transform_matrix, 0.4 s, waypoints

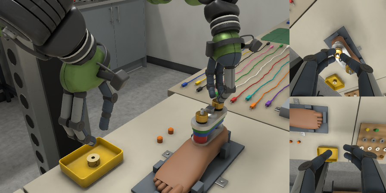R 528 -265 192, 0 0 -100, 15 -99 0, 28, tips 0 -23 146, 12 22 147, -12 23 146. L 615 39 163, -4 3 -100, 77 -64 -5, 9, tips 0 13 145, 12 -13 146, -12 -12 146. Base. Camera 865 -500 464, -60 65 -47, 75 66 -4
right matrix: 0.989 0.151 0.001 0.528 0.151 -0.989 -0.001 -0.265 0.001 0.001 -1.000 0.192; gripper: 0.028; thumb: 0.000 -0.023 0.146; index: 0.012 0.022 0.147; middle: -0.012 0.023 0.146
left matrix: 0.641 0.766 -0.041 0.615 0.767 -0.641 0.031 0.039 -0.002 -0.051 -0.999 0.163; gripper: 0.009; thumb: 0.000 0.013 0.145; index: 0.012 -0.013 0.146; middle: -0.012 -0.012 0.146
base: 0.000 0.000 0.000

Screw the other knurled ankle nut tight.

right thumb: 0.000 -0.023 0.145; middle: -0.012 0.022 0.147
left matrix: 0.621 0.782 -0.045 0.615 0.784 -0.620 0.040 0.036 0.003 -0.060 -0.998 0.153; gripper: 0.012; thumb: 0.000 0.016 0.146; index: 0.012 -0.015 0.146; middle: -0.012 -0.014 0.147
